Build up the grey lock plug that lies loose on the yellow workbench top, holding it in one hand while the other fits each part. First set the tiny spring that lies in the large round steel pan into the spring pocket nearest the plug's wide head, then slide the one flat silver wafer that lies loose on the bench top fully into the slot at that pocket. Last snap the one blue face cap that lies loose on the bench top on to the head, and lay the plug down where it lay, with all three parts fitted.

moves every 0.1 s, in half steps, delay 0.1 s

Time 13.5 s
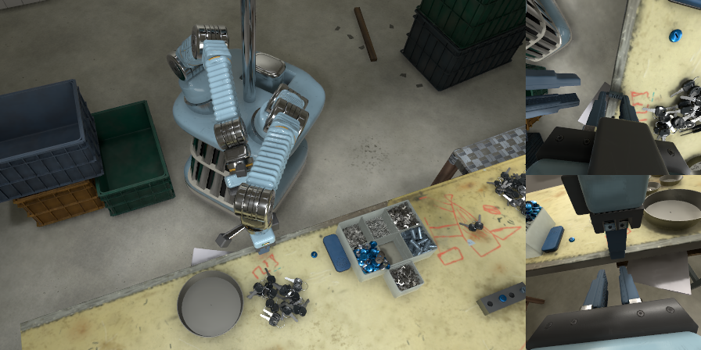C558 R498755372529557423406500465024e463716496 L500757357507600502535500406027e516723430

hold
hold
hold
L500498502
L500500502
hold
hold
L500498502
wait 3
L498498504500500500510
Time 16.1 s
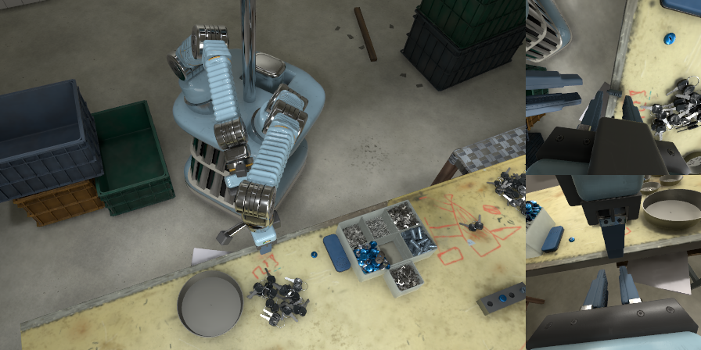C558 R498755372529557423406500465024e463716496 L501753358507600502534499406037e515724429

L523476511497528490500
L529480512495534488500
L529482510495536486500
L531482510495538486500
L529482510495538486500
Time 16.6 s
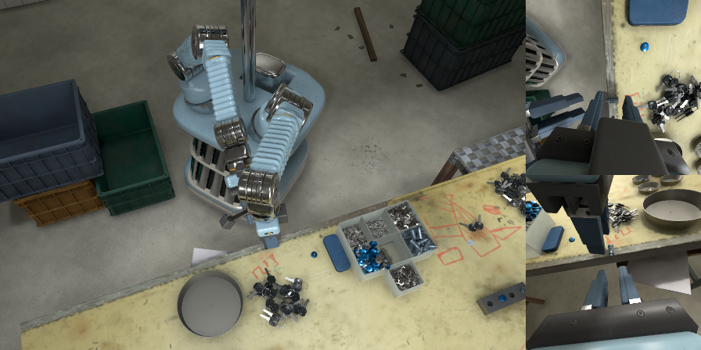C558 R498755372529557423406500465024e463716496 L508749359516599496509494401037e518718434

L531482512495538486500
L531482510495538486500e532474530
L531482510495538486500e532478530
L531480510495538488500e530478532
L529480510495538488500
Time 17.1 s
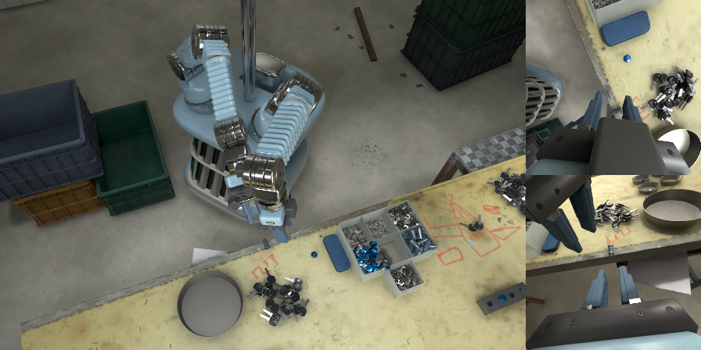C558 R498755372529557423406500465024e463716496 L515746361524596486476492403037e524712442

L529480510495538486500
L529482510495538486500
R500496498 L529482510495538486500
R502496496502502500500 L529482508495536488500
R503498492502502502500 L529482508495536486500
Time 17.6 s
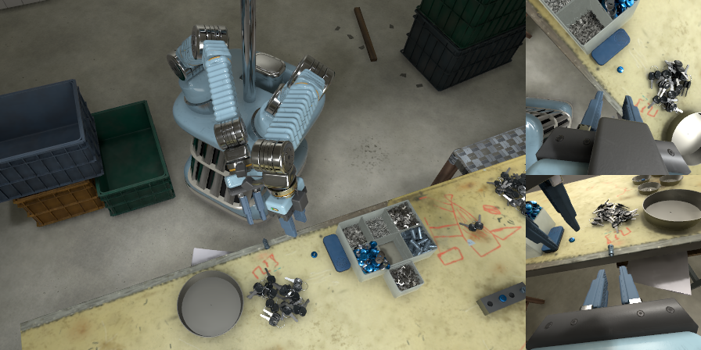C558 R498755372529557423406500465024e463716496 L522742363527593474446492416037e531706451

R503500488 L527482510497538486500
R497502478508500499500 L527480514493546486500
R494504472 L527478514491554487500
R488508467524500494500 L525478516487558489500
R483506451 L521478517485564491497
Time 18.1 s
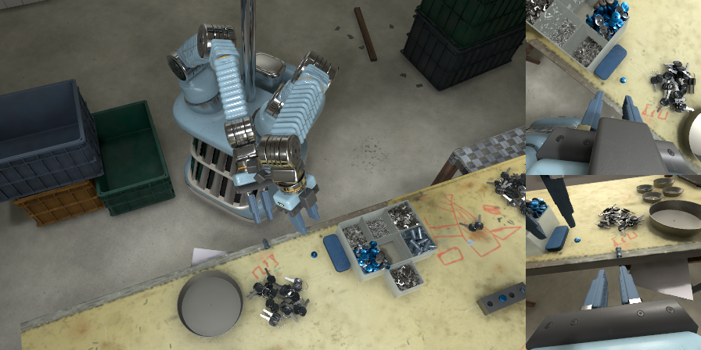C558 R503754373527554420407492463024e467717497 L529739363533590471433501426037e534705454

R505506512500498504500 L494498498496490500500
R527482550494492506500 L490504493510454505497
hold
L498498502500496498497
hold
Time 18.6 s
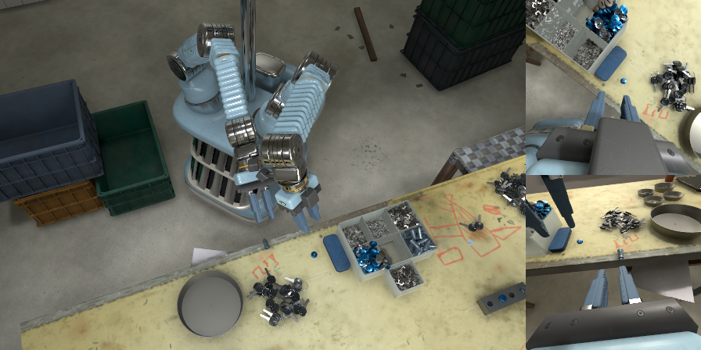C558 R503754373527552419407491464024e467717498 L530739363532590472433501426028e534705454

R500496504 L496496502498500500497
hold
L498498502498500498497
hold
L498498500500500498497
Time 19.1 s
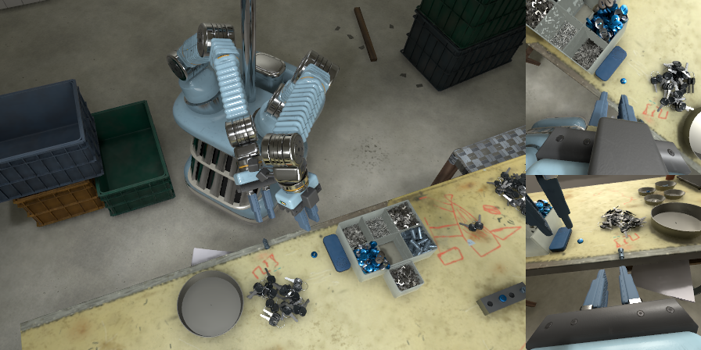C558 R503754373527553419407492464024e467717498 L529739363532590472433501426022e534705454

hold
R500496502 L500496500498500498497
L506494500
L514492497
L526490492
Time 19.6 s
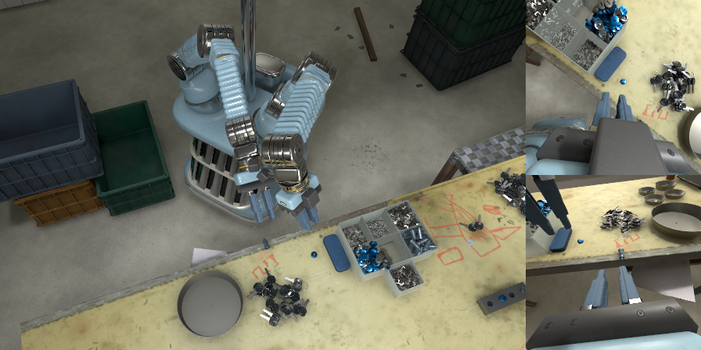C558 R504753373527553420407492463024e467717498 L530738363532590471433501426016e534705454

L534486492498504498500
L538484500496512496500
R498496502 L539480512494520494500
R498496500502500500500 L537480522492528495500
R498498496 L534480526490532493500
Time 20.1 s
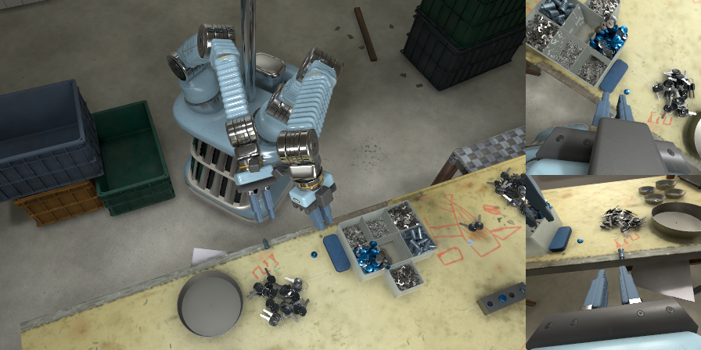C558 R504753373527553420407492463024e467717498 L538736362532588466426501432016e537704457

R495500490506500498500 L530482526490532493500
R495502484508502497500 L521484523492524495500
R495504480508502497500 L515488513496516496500
R495502480508502497500 L506492508498508498500
R495502480508502497500
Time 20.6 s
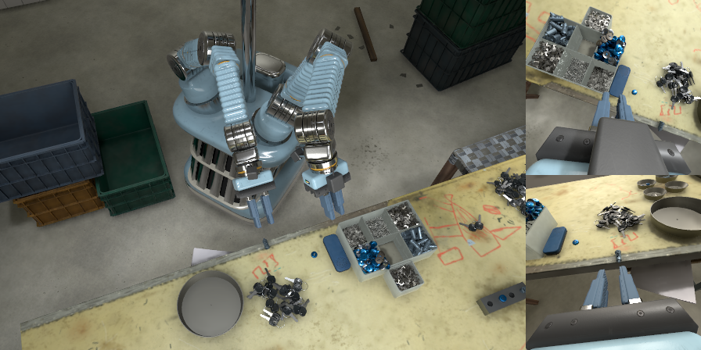C558 R503755369527557423407495464024e467721493 L544733367528585454414500449016e544701470

R495502480508502497500
R497502480508500497500
R495500484508500497500
R495498490
R498500496
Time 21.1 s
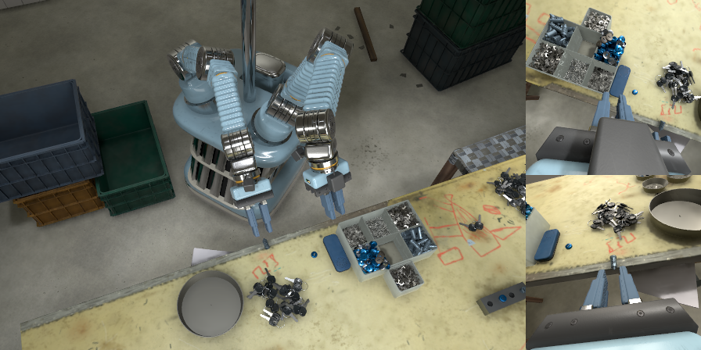C558 R502756364527562427406499465024e466728485 L544733367527584454414500449016e544701471

hold
hold
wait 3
R500496502500502500495
R500498498502502500500
R502502494502504500500
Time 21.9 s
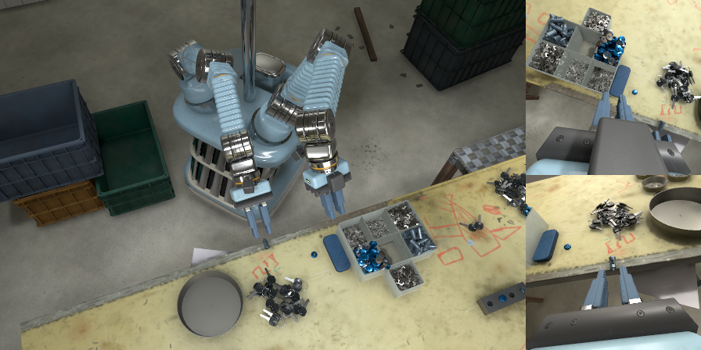C558 R502756364527562427406500465020e466729484 L544733367527584454414500449016e544701471

R501506492504504500500
R503504492502506500500
R501504492502504502500
R504502494
R502502496
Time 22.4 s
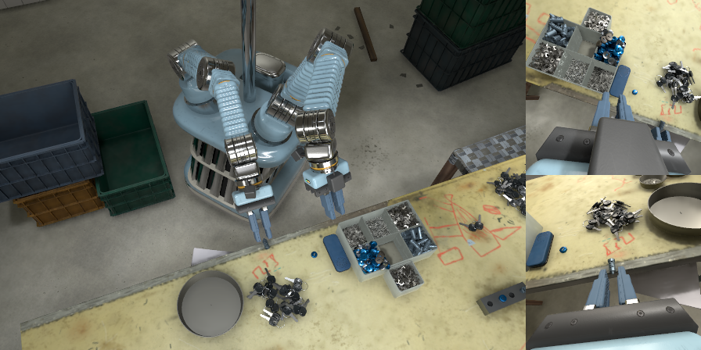C558 R502758361524564427405500468019e467735480 L544733367527584454414500449016e544701471

hold
hold
hold
R500498502500500498494
hold
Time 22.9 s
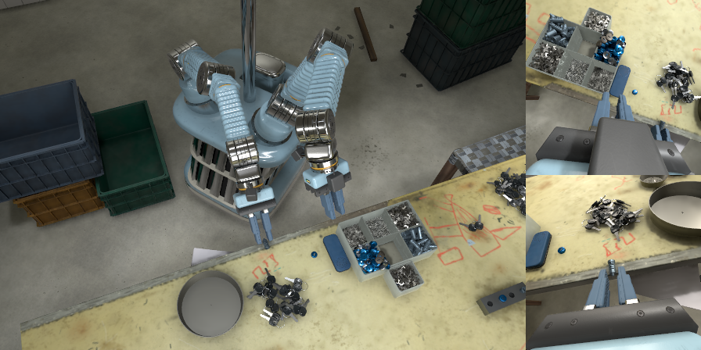C558 R503758361524564427405500468019e466737479 L544733367527584454414500449016e544701471

R498498502500500500495
R498496502500500500496
R498496502500500500497
hold
R500498502500500500497
R500498502500500500497
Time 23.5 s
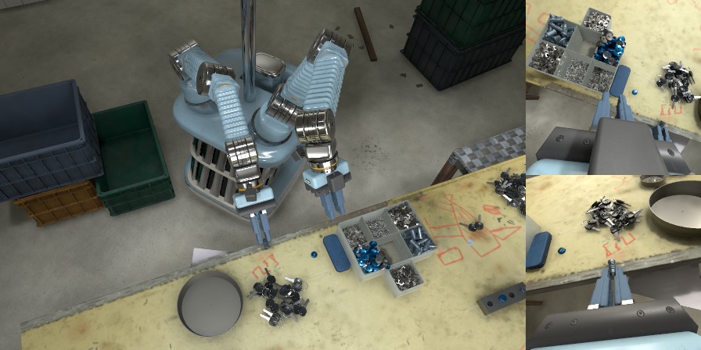C558 R503758360525565428405501468011e466737478 L544733367527584454414500449016e544701471

R500498502500502500497
hold
hold
hold
R498494504
R497492508
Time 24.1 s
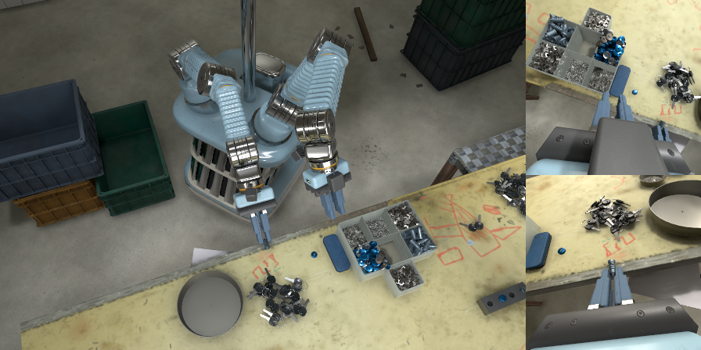C558 R503758360524565428405501469011e467737478 L544733367527584454414500449016e544701471

R493484516498498500500
R486478525498496500500
R472470540498488500500
R457468555498480500500
R444464572498470498500
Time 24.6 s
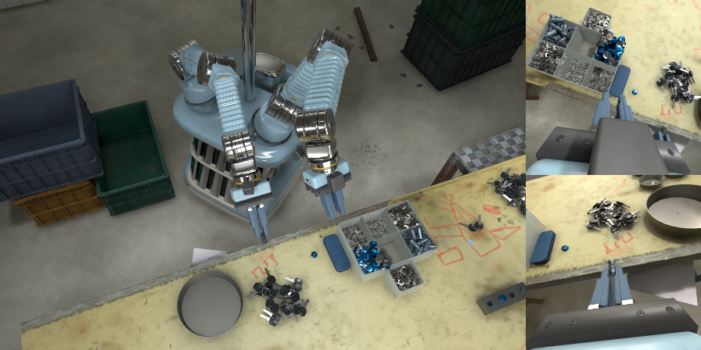C558 R500755364526564428406500466011e466729484 L544733367527584454414500449016e544701471

R437466582498464498500
R431464587498460500500e403426556
R431464587498460500500
R435466582500460500500
R435468576500460500500
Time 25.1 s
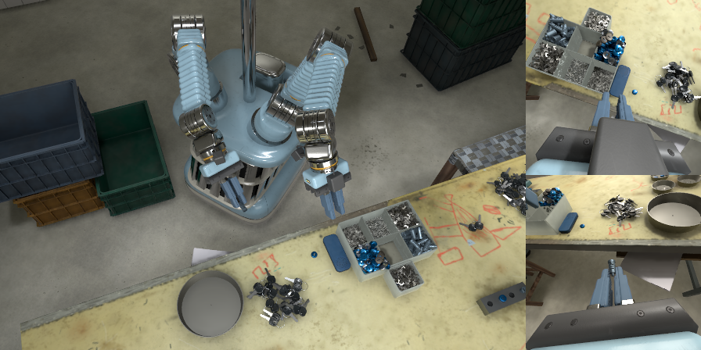C558 R486748383546562436419499441011e446709500 L544733367527584454414500449016e544701471

R440472566500458500500 L496496500
R444476558500458502500 L490496499
R447480547502458504500 L469496492496502498500
R449482543502458504500 L447494483494504498500
R449482543502456502500 L422494473494506496500
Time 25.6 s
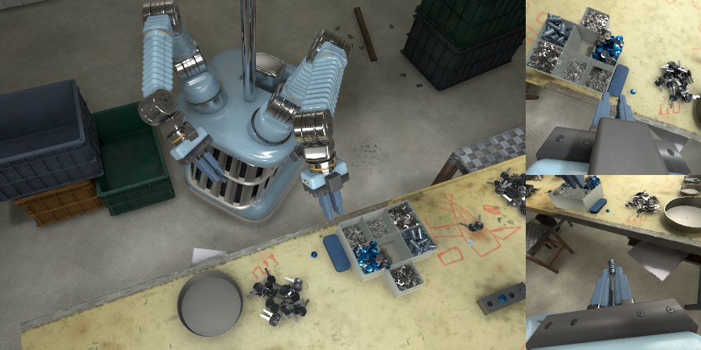C558 R472742398564562455443498418011e429705505 L542733366527584453414500450016e544701470

R449482543502456502500 L408492468492508497500
R449482543502458504500 L400492464492508495500
R449484543502458504500 L398490464490508497500
R447484543502458504500 L398492464490508497500
R445484544504458504500 L397496462490508497500
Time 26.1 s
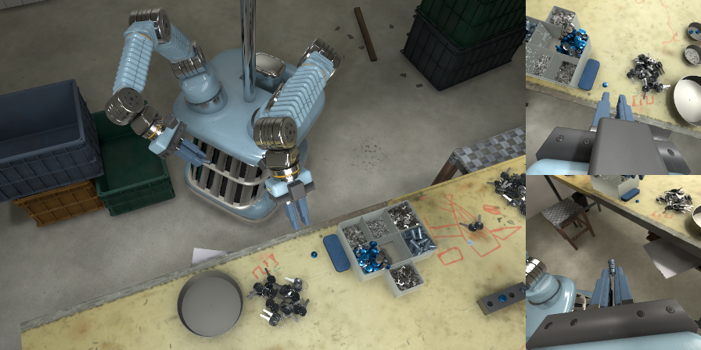C558 R460738408574565480475498403011e421708500 L521732358527580447411500455016e537702461

R447482543504458504500 L401502458490508495500
R447484543502458504500 L405510450492506495500
R452488537502464504500 L410518444490506497500
R462490530502472502500 L414524439490506497500
R477494519502484502500 L416526439490506497500
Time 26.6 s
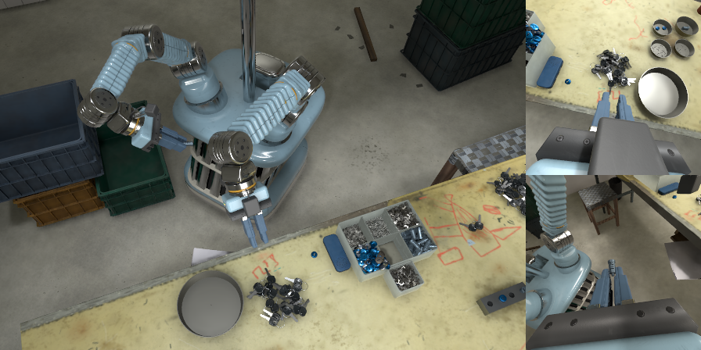C558 R448734418574567505509498400011e416715492 L497734347527575440409500460016e523707448

L418526439490506497500
R496498504 L418526439490506497500
R498498502502498500500 L426526441492506497500
L440528446494504498500
L461526452494502498500
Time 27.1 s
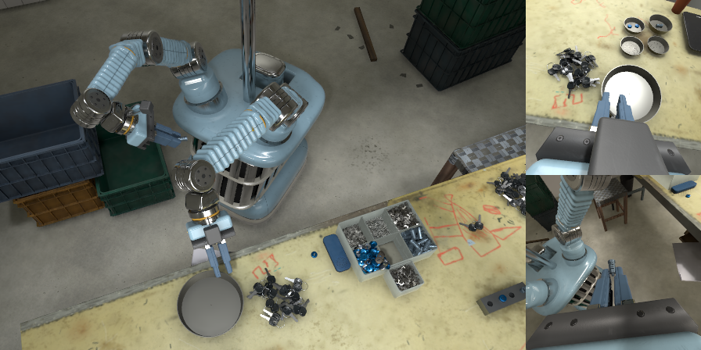C558 R445734420573567511516499401011e415718489 L477741332526570433407500464016e506718436

L481524457
L492522462
L498518470
L497514478
L499506488
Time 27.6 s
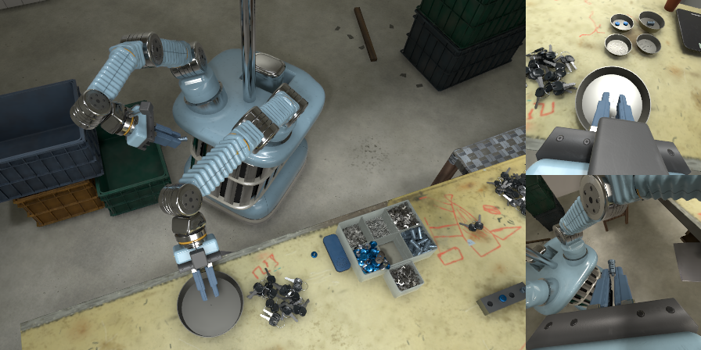C558 R445734420573567512516500401011e415718489 L472748321526568432406500465016e496731428

L500502496
hold
hold
hold
L500498502500502500497
L502502500502502500500
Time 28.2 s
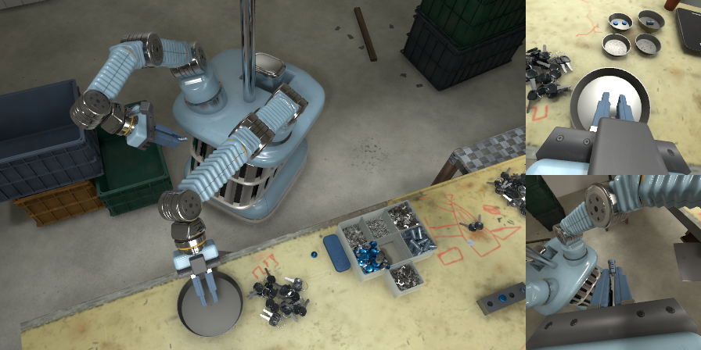C558 R445734420573567512516500401011e415718489 L472749319526568431406500465016e494734426

L502508498502502502496
L502514496504502502500
L504514496504502502500
L504516494504504502500
L502514496
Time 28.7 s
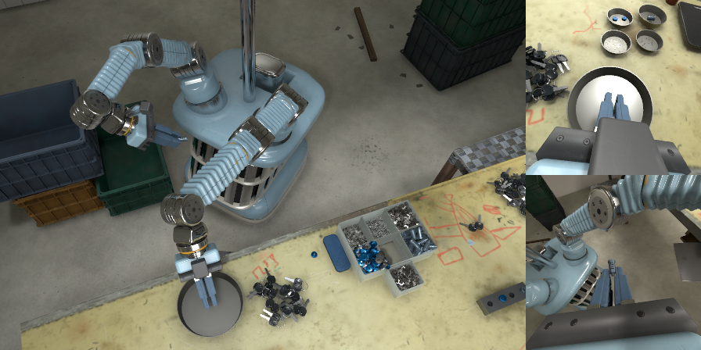C558 R445734420573567512516500401011e415718489 L472752318524570433406500466008e494736425

L502510498502502500500
L500506502
L500504502
L502502504
hold
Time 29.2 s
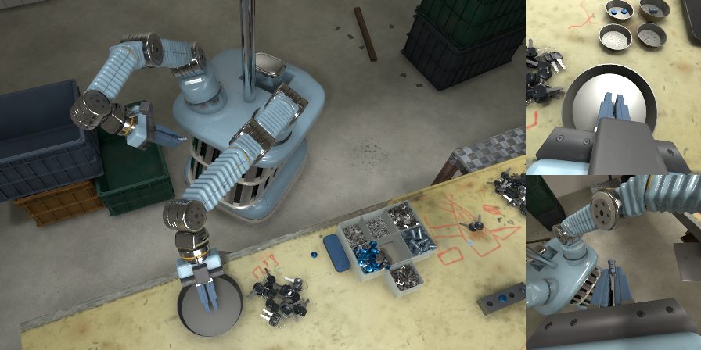C558 R445734420573567512516500401011e415718489 L472755317523571434405500468008e494737424

L500498504
hold
hold
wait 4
L500500504
hold
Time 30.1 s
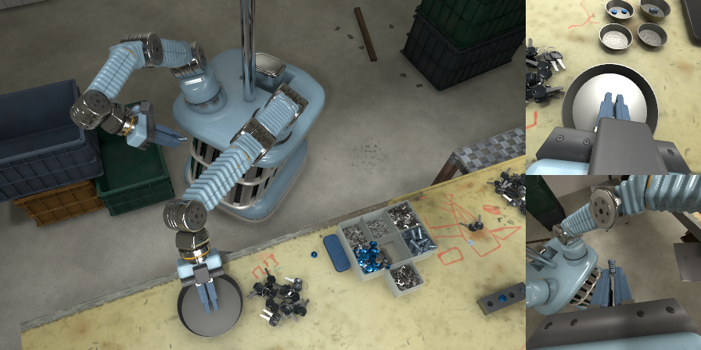C558 R445734420573567512516500401011e415718489 L472756317523571433405500468008e495737424

hold
L500502502
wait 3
L500500502
L500498502500500500497
hold
hold
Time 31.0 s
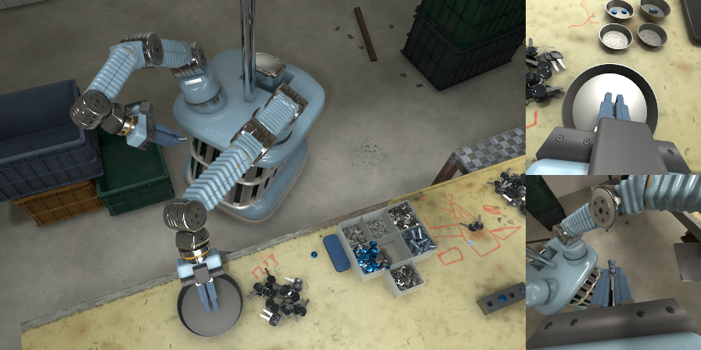C558 R445734420573567512516500401011e415718489 L472756317523571433405500468005e495736424

hold
L502498502500500500497
hold
hold
hold
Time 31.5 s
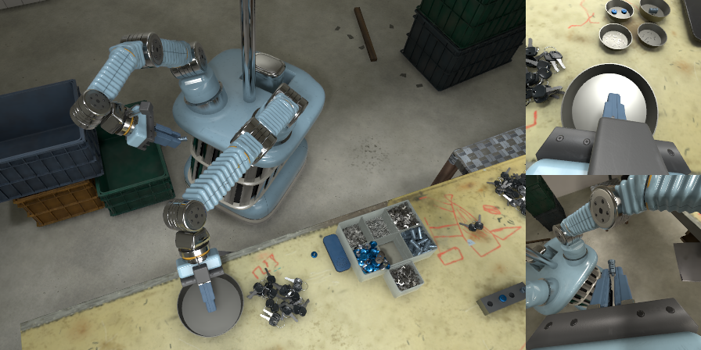C558 R445734420573567512516500401011e415718489 L472756317523571433405500468000e495736424

hold
hold
hold
hold
hold
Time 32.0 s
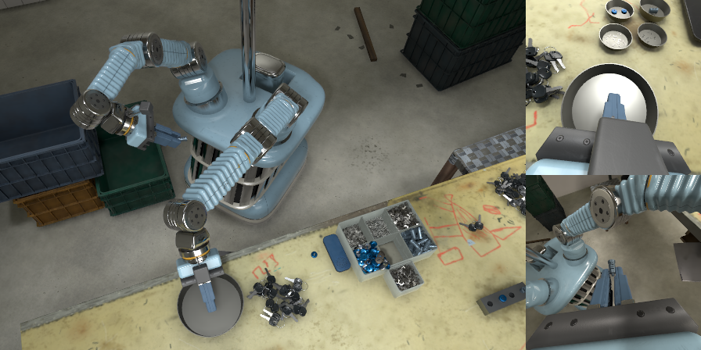C558 R445734420573567512516500401011e415718489 L472756317523571433405500468000e495736424

hold
hold
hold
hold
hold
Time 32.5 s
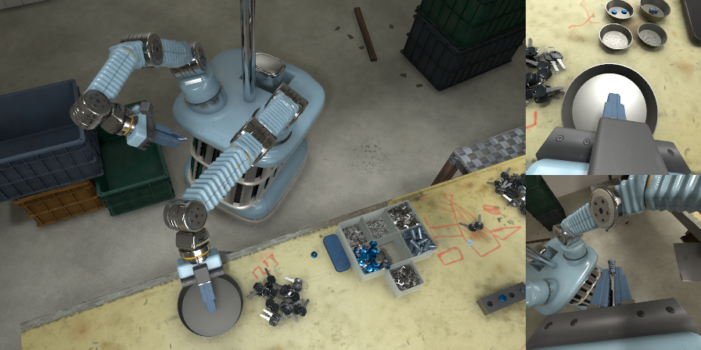C558 R445734420573567512516500401011e415718489 L472756317523571433405500468000e495736424

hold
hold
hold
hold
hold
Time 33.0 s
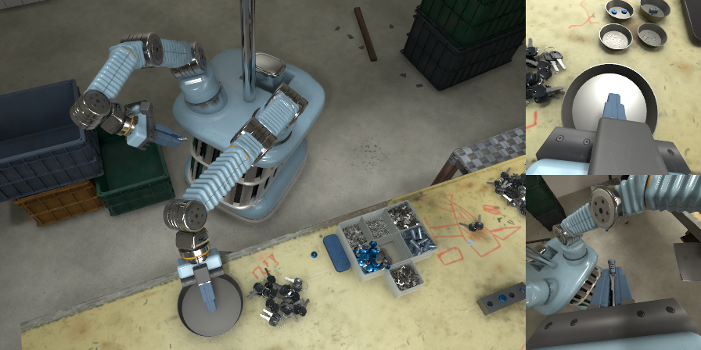C558 R445734420573567512516500401011e415718489 L472756317523571433405500468000e495736424

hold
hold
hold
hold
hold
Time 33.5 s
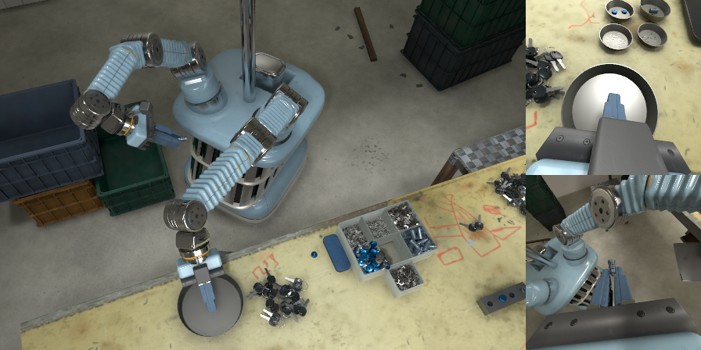C558 R445734420573567512516500401011e415718489 L472756317523571433405500468000e495736424

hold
L500496504
L500494504
L498490506
L499486508
L497480512
L495476516
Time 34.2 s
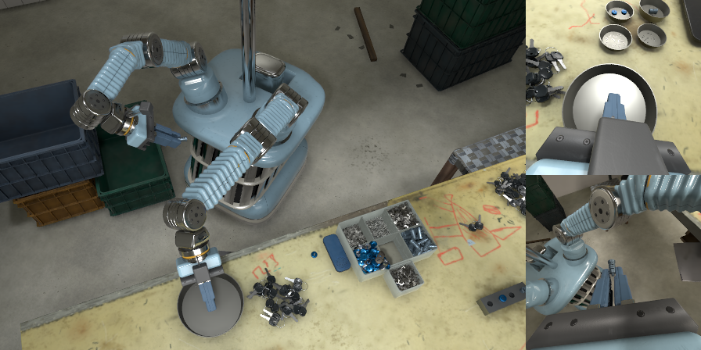C558 R445734420573567512516500401011e415718489 L472755317523571433405500468000e495736424

L492472525
L490470533
L488466537
L488470535
L492478527
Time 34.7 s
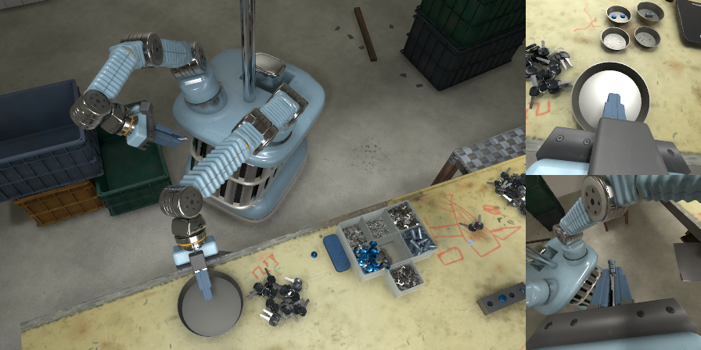C558 R445734420573567512516500401011e415718489 L470749323523571433405500468000e496730428

L495484518
L499490510
hold
hold
hold
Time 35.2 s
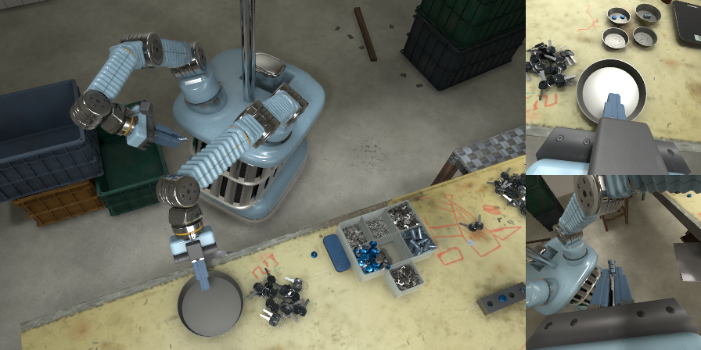C558 R445734420573567512516500401011e415718489 L469746327523571433405500468000e497727430

L498496502500506500510
L496496500502512500508
L492496501502520502500
L488498501502528502500
L486496501502536500500
L486498499502540500500
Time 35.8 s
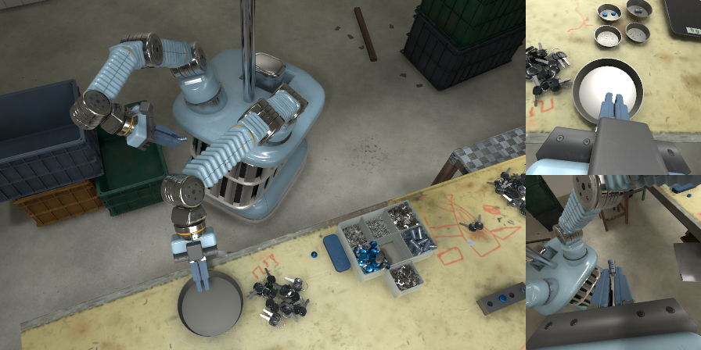C558 R445734420573567512516500401011e415718489 L468746326515572432402500479006e501724431

L486498499502540500500
L486496501502540502500
L484496501504540502500e533508488
L486496501504538500494
L488500501502538500500
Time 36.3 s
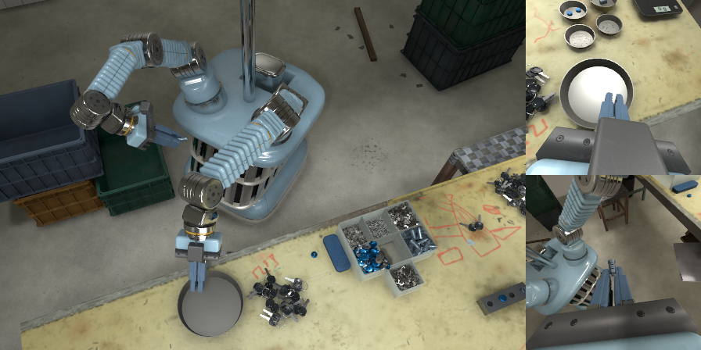C558 R445734420573567512516500401011e415718489 L464746326492573433401500512006e510722431

L488498503502540500500
L492498504500540500500
L494500504500540500500
L496500506500540500500
L496500506502540500500
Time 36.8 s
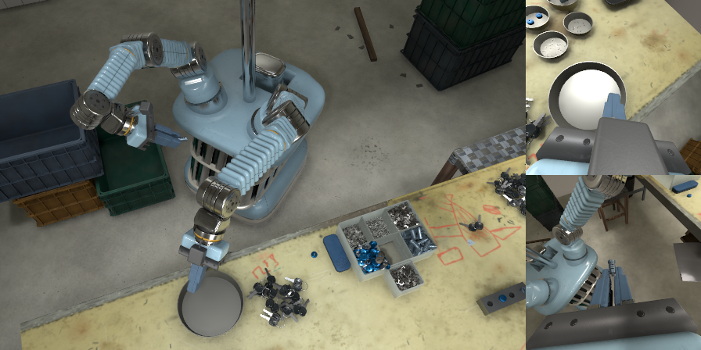C558 R445734420573567512516500401011e415718489 L462747326471574440410500544000e517724428

L494502506502540500500
L496500506500540500500
L496500506500540500500
L496498506500538500500
L496500504500532500500
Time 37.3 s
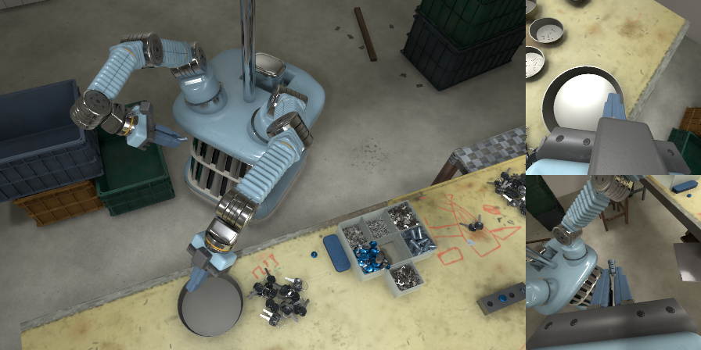C558 R445734420573567512516500401011e415718489 L461747327453575453429500571000e518730423

L498500506500526500500e420558471
L499500508500516498500
L495498510500508498500e482516493
L501498508500502500500e518494501
Le516496499
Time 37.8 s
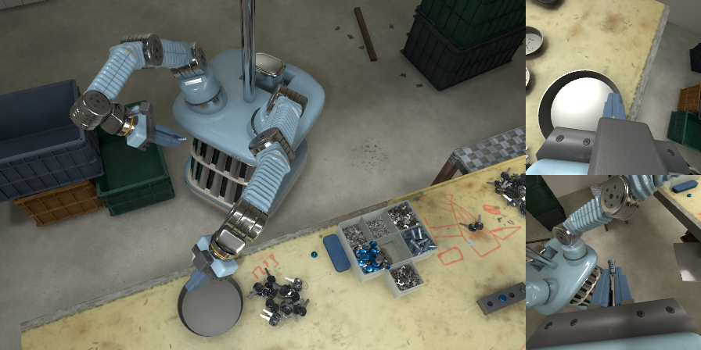C558 R445734420573567512516500401011e415719489 L460748327446576463444500583000e508739419

hold
hold
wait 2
R500496504 L500496504
R500488504e502492498 L500488504e496494498
R500474504e502478498 L500474504e496480498
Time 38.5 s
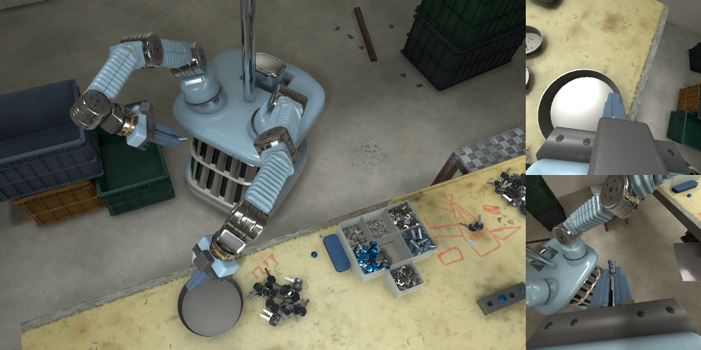C558 R445734420573567512516500401011e415718489 L461748327445575464444499583000e510739419

R500464502498500500500e502468498 L498462504e498470498
R500468502e500472498 L500468504e498472498
L500484504e498486498
Le498496498
hold
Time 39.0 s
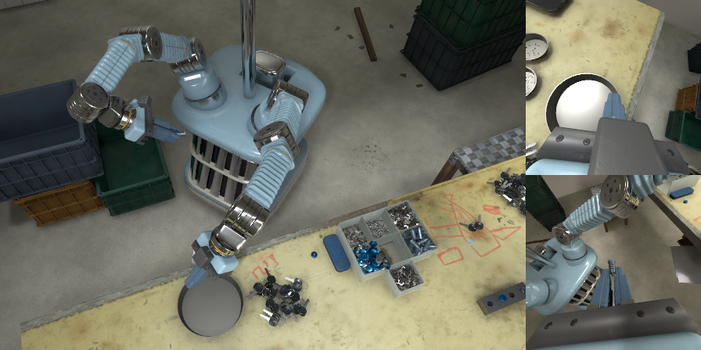C558 R445728420573567512516499401011e416712489 L461743327445575464444499583000e510733419

hold
L502496502500494500540
L504498498498488500540
L508502496498478500540
L512504493498470500540
